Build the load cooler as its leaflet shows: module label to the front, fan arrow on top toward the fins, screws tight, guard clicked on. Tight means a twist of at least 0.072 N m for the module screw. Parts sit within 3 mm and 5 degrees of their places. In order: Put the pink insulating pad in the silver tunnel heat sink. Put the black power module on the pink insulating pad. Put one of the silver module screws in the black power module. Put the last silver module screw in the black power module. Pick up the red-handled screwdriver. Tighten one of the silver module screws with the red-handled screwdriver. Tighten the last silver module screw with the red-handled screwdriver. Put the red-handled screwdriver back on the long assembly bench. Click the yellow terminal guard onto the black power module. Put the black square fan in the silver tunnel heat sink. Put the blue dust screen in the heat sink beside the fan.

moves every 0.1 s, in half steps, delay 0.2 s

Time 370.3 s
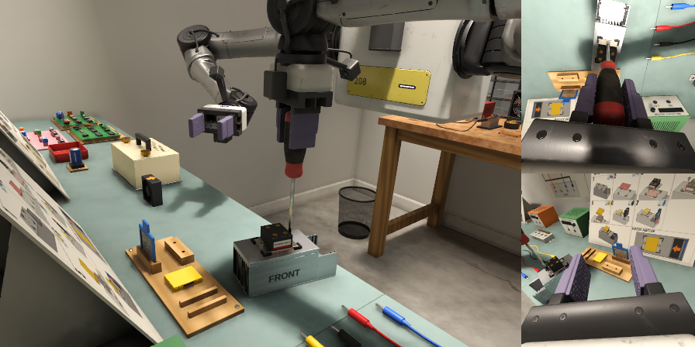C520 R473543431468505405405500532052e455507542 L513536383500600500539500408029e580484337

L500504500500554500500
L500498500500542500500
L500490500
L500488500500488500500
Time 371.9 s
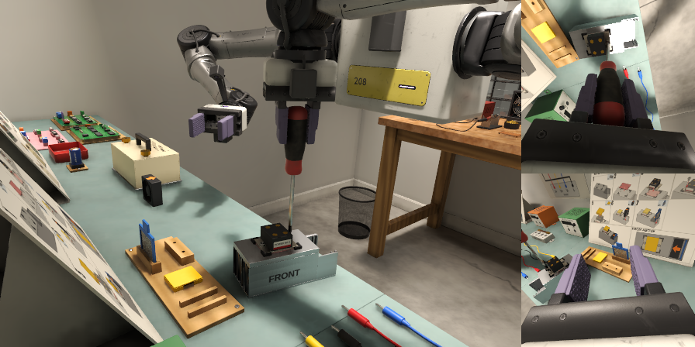C520 R473543432468505405405500532052e455507542 L513535383500600500597500525029e580479338

L500500500500394500500e499486504
L500500500500394500500
L500498500500394500500e502482504
L500500500500394500500
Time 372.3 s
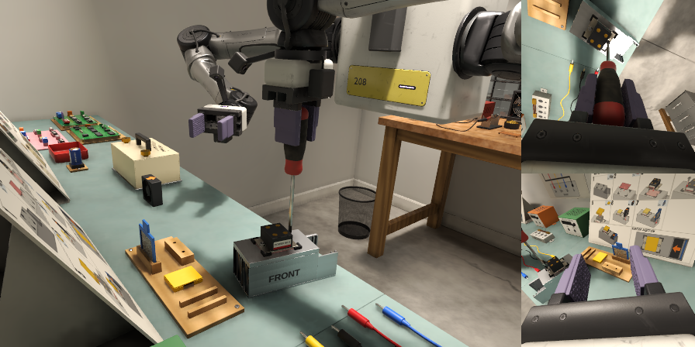C520 R473543432468505405405500532052e455507542 L513535383500600500551500586029e580476339

L500500500500394500500
L500500500500394500500e501482506
L500498500500396500500
L500498500500394500500
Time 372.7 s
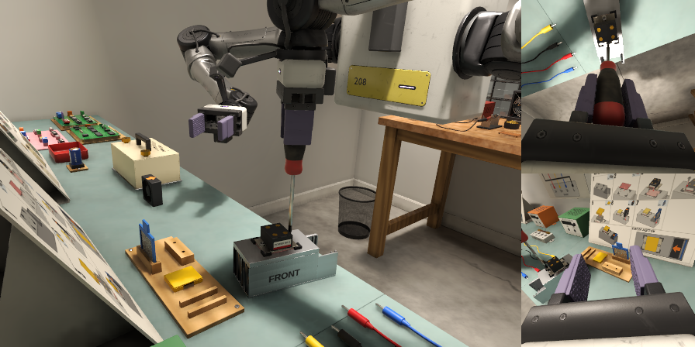C520 R473543432468505405405500532052e455507542 L513535383500600500476500597029e580472340

L501500498500394500500e501482506
L501500498500394500500
L500498500500394500500
L500500500500394500500e498480509
